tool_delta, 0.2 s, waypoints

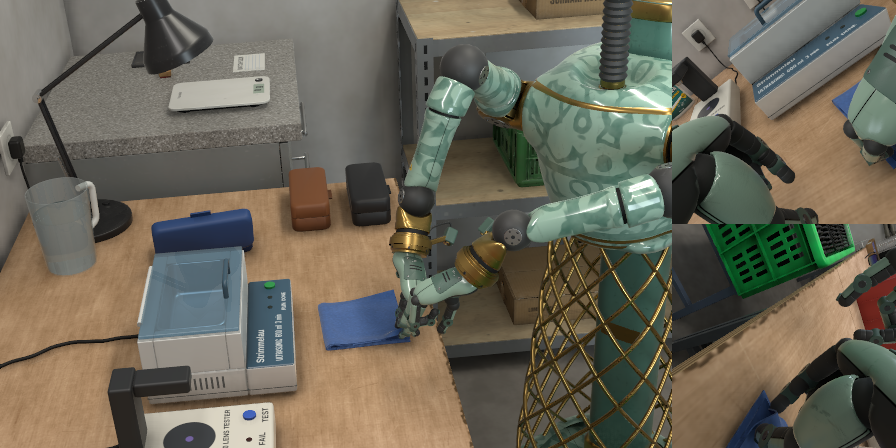R 48 850 1259, -34 94 -1, 14 4 -99, 5, tips 13 27 103, 13 52 104, 6 37 57. L 84 794 1171, -10 98 16, 98 7 21, 15, tips 13 -20 104, 13 -58 105, 5 -37 63. Camera 867, -3 47 88, 100 6 0

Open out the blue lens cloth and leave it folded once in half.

R499499497500500500499t500500500i500499500m500500500 L500500500500500500501t500500500i500499500m500500500
